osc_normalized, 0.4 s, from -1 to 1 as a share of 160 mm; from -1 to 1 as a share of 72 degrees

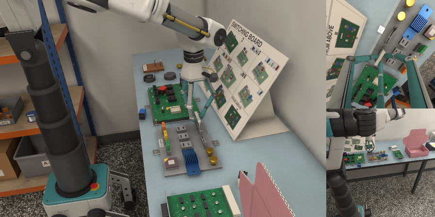R 544 -267 51, 0 0 -100, -100 -1 0, 20, tips 0 -15 199, 15 9 199, -14 8 199. Base. Camera 388 -1090 616, 5 84 -53, 99 -12 -9

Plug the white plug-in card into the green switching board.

[0.000, 0.000, 0.000, 0.000, 0.000, 0.000, 0.88, 0.000, -0.004, 0.002, -0.023, -0.011, 0.000, 0.022, -0.016, 0.000, 0.000, 0.000, 0.000]
